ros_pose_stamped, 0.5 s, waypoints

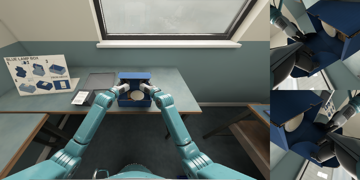R 609 -82 170, 96 -22 -20, 22 98 1, 2, tips 15 38 122, 21 54 123, 4 56 123. L 608 87 169, 96 20 -20, -20 98 0, 0, tips 15 -40 122, 20 -55 124, 4 -55 124. Base. Head 0 46. Camera 137 0 578, 69 0 -72, 0 -100 0
right_pose: {position: {x: 0.6087, y: -0.0815, z: 0.1698}, orientation: {x: 0.089, y: 0.769, z: -0.067, w: 0.630}}
right_gripper: {position: 0.0016}
right_thumb: {thumb_x: 0.0152, thumb_y: 0.0382, thumb_z: 0.1222}
right_index: {index_x: 0.0210, index_y: 0.0539, index_z: 0.1233}
right_middle: {middle_x: 0.0044, middle_y: 0.0557, middle_z: 0.1232}
left_pose: {position: {x: 0.6084, y: 0.0870, z: 0.1689}, orientation: {x: -0.080, y: 0.769, z: 0.065, w: 0.630}}
left_gripper: {position: 0.0004}
left_thumb: {thumb_x: 0.0150, thumb_y: -0.0398, thumb_z: 0.1220}
left_index: {index_x: 0.0204, index_y: -0.0550, index_z: 0.1236}
left_middle: {middle_x: 0.0043, middle_y: -0.0554, middle_z: 0.1236}
base: {forward: 0.0000, left: 0.0000, turn_left: 0.000}
head: {pan: 0.000, tilt: 0.804}

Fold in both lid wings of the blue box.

right_pose: {position: {x: 0.5859, y: -0.0806, z: 0.1449}, orientation: {x: 0.081, y: 0.733, z: -0.073, w: 0.672}}
right_gripper: {position: 0.0000}
right_thumb: {thumb_x: 0.0168, thumb_y: 0.0481, thumb_z: 0.1193}
right_index: {index_x: 0.0205, index_y: 0.0487, index_z: 0.1216}
right_middle: {middle_x: 0.0044, middle_y: 0.0543, middle_z: 0.1233}
left_pose: {position: {x: 0.5851, y: 0.0864, z: 0.1451}, orientation: {x: -0.079, y: 0.734, z: 0.069, w: 0.671}}
left_gripper: {position: 0.0000}
left_thumb: {thumb_x: 0.0163, thumb_y: -0.0473, thumb_z: 0.1186}
left_index: {index_x: 0.0202, index_y: -0.0506, index_z: 0.1220}
left_middle: {middle_x: 0.0043, middle_y: -0.0549, middle_z: 0.1237}
base: {forward: 0.0001, left: 0.0001, turn_left: 0.000}
